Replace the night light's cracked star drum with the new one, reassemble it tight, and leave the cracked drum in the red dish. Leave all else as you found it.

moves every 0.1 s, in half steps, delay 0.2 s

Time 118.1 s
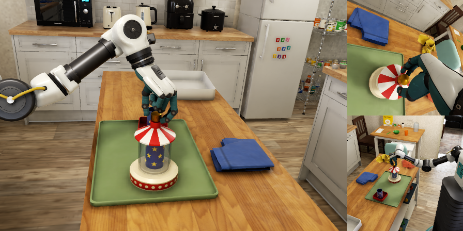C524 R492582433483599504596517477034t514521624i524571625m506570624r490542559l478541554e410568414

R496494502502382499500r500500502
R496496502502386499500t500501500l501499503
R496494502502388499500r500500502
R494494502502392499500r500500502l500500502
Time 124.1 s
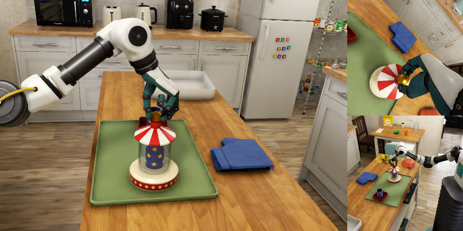C524 R492582433483599497597517519021t515528624i524564625m507565625r490541559l479539553e411565402

R496494495498614501500
R495494498498594501500m499494498r499501499l500501499
R495494498497550499500
hold
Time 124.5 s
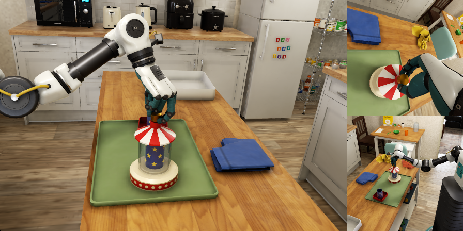C524 R492582433486598511580518443021t515528624i524564626m507564625r490541557l479540552e411567417

R497494497500502500500
Rt501512497i499493498m500495498r500501499l500501500
Rt501514496
R497494499500496500500t501508498i499496499m500497499
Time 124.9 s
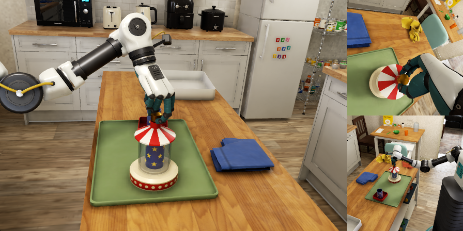C524 R492582433488599512572517432021t515528624i524564626m506564625r490542556l478541551e411565421

R497494499500490500500t500501500i499500500m500499500r500499500l500499500
R497494499500466500500t500498500i500502500m500502500
R498494501501424502500t500496500i500504500m500504500
R499494503501392502500i500504500m500504500
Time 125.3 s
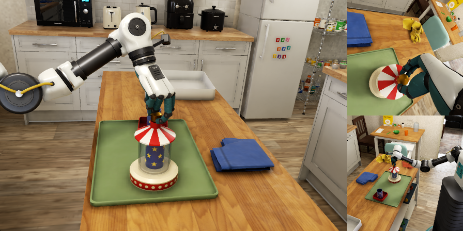C524 R492581433487599511575517437023t516527625i524565626m506565625r490542556l478541551e411565421

R497496503500378500500m500503500
R496498506502376499500t499500500i500502500r500500503l501500501
R496496506502376499500r500499504l501499503
R494496507502382499500r500499508l501499506
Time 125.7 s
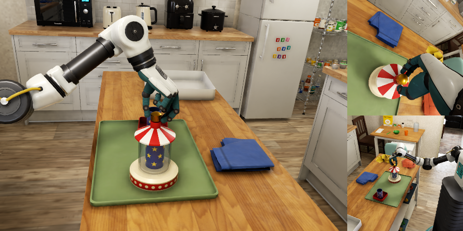C524 R492581432482598498598518506030t516524624i524569626m506569625r490542556l478541551e410567408

R494496507502388499500m501500500r500499506
R495496504502390499500
R494494502502394499500r500500502l500500502
R494496501500396500500t500502500i500497500m500499500r500500502l501499503
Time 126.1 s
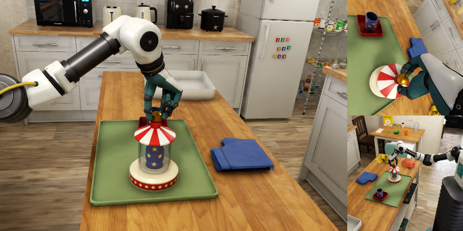C524 R492581433489598486561518577030t515524625i524569626m506569625r490540564l478540557e413561399

R494496501500410500500t500506500i500493500m500495500
R493496503502430499500
R494494501500458500500t500505500i499498500m500495500
R496494500500482500500t500503499i499497499m500499499
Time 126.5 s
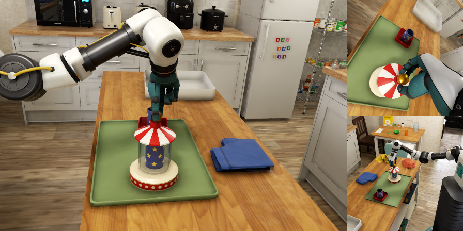C524 R492581433500598483498517598025t515527625i524566626m506566625r490540566l479539560e420551407

R497496499500520500500t501508497i499495498m500497498r500500499l500501499
R497496499499564498500t501513496i499491498m500495498r500500497l500500497
R499496498499592498500t501516496i499491498m500494498l501500497
R499496498500602500500r500500497l501500497
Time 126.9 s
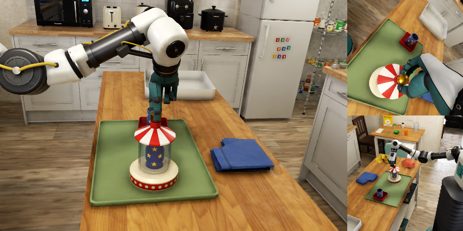C524 R492581433500598483497517598022t515528624i524565626m506565625r490540566l479539559e421549409

R499496498500604500500t502514496i498491497r500500497l501501497
R499496498500608500500m499494498
R499496498500612500500r500500497l500500498
R499496498500614500500r500500497l500500498
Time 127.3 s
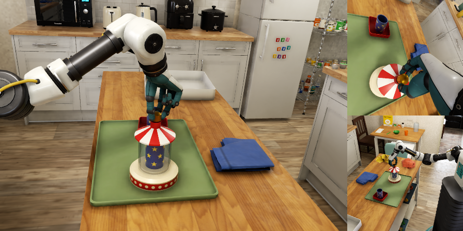C524 R492581433489598487564517575021t515529624i525565626m507565625r490540562l479539555e415559399

R499496498500614500500
R498496496500614500500
R498496496498616501500r500501498l500501498
R497494497498616501500
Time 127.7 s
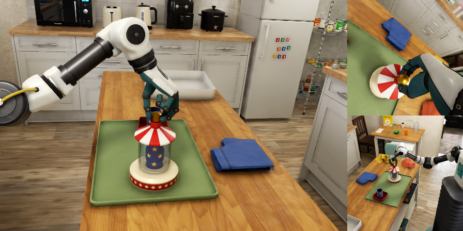C524 R492581433483599500598517505021t515528624i524564626m506564625r490540559l479540553e411566404

R497494497498602501500t501511498i499494499m500497499l500500499
Rt500503500i500498500m500499500r500499501l500499501
R497494499498500501500t500499500i500502500m500501500
R497496499500442500500t501497500i500504500m500503500
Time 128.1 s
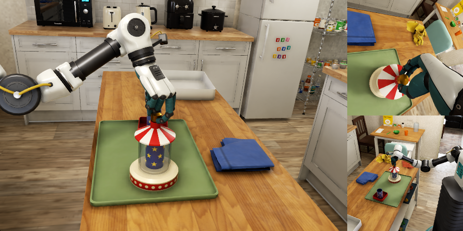C524 R493581433487598512575517436021t514528624i524564626m505564625r490541557l478540551e411566419

R498496501500398500500i500504500m500504500
R497496503500378500500i500503500
R496496506500376500500
R496496506500376500500i500501500r500500503l500500503
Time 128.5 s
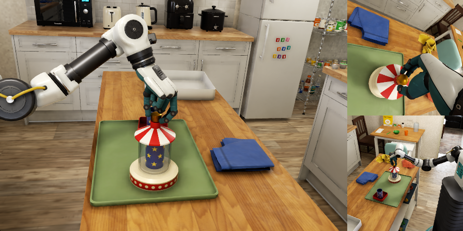C524 R493581432483599504596517478028t515524625i524568626m505567625r490540558l478539553e410567413

R496496506502380499500m501501500r500500504
R493496505503386501500r500499503
R493494505503388501500r500500502l501500502
R494494502502394499500i499500500r500500502
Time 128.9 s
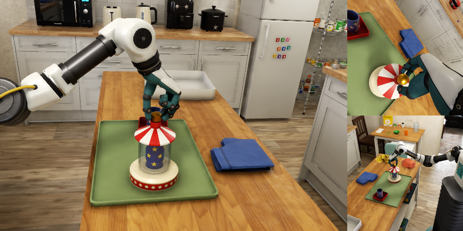C524 R493582433486598489579518559029t515524625i524569626m506568625r490540561l478539555e412563400

R494496502502396499500r500500502l500500502
R494496502500406500500t500506500i500493500m500495500r500501503l500500503
R494494502500426500500i500494500
R494494501502448499500t500506500i500493500m500495500
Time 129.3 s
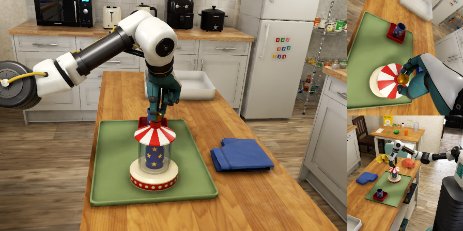C524 R492581433497598483516518597030t515524625i523569626m506569625r490539564l479539557e418555403

R493496499502474499500t500500499i500498499m500495500
Rt500506498i499495498m500499499
Rt501512497i499493498m500497498r500500498l500500498
Rt501518495i499491497m500495497r500500497l501500497
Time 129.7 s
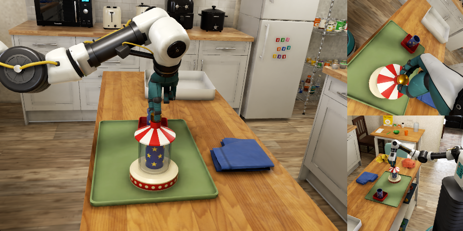C524 R492581433503599484485517597023t515526625i524565626m506564626r490540566l479539559e422548410

R497496499497516499500t501514496i499492498
R498496501497552499500r500500497l501501497
R499496498500584500500t502513497r500500497
R499496498500598500500t502514497i498491498l500500498
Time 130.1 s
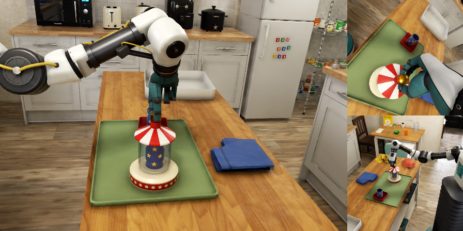C524 R492582433501598482493518598021t514528624i525564626m507564625r491540563l479539556e421549409

R499496498500604500500t503515496m499494498r500500497l500500498
R499496498499606498500l500500498
R499496498500610500500r499501497l500501498
R499496498500614500500i498490497l500501498
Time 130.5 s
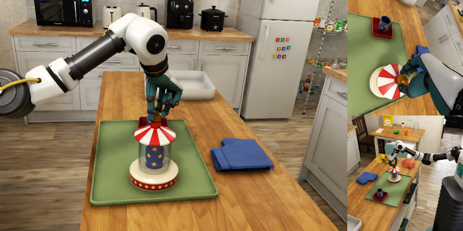C524 R492581433489598486559517579021t514529624i524565626m506564625r491540560l479540554e415558399

R498496496500614500500
R498496496500614500500
R498496496498614501500r500501499l500501499
R497496497498616501500
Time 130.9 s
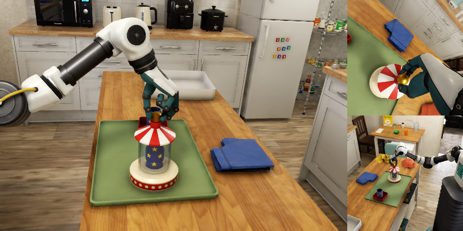C524 R492581433483599499598517511020t515529624i524565626m506563625r490541557l479541552e411566403

R497496497498610501500t502513497i499492498m500496499
R497496497498570501500t501506499i499497499m500499500
R497494499498518501500t500499500i500501500m500501500r500499501l500499501
R498496501500456500500t501497500i500503500m500503500
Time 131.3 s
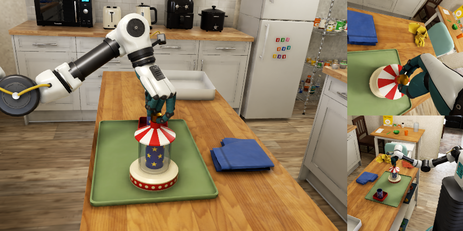C524 R492582433487598511577517438021t514528625i524564626m506563625r490542556l478542551e411566418

R498496501500408500500t501496500i500505500m500504500
R496496502500384500500i500504500
R497496503500376500500i500504500
R496496506500378500500t500500499i500501500m500501500r500500503l501499503
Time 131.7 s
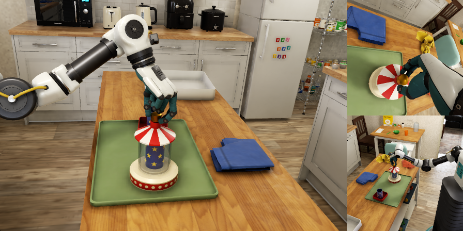C524 R493582433483598505594517472028t515524625i524568626m506567625r490541557l478541552e410567414

R496494506502378499500t500501500m500501501
R494496507502384499500
R495494504502390499500m500501500r500500505l501498503
R494494502501392502500l501498503
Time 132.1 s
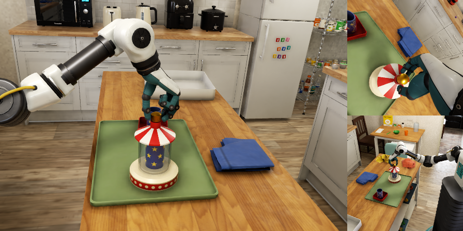C524 R492582433486598490582518554030t515524624i524570626m506568625r490541560l478540554e412564400

R494494502500394500500i499500500r500500504
R494496502502400499500t500506500i499494500m500495500r500500503l500501503
R494496502502420499500
R494496501500440500500t500506500i500494500l500501502
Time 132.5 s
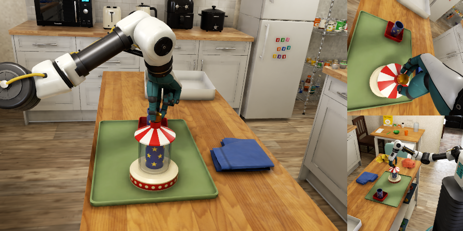C524 R492582433496598482521518596030t515524625i524570626m506569625r490540564l479538558e417555402

R494496501500468500500t500501499i500498499m501495500
R496496500500494500500t500504499i500496499m500499500
R497496499500538500500t501511497i499494498m500497498r500500498l500500498
R498496496499578498500t501515496i499493498m500496497r500500497
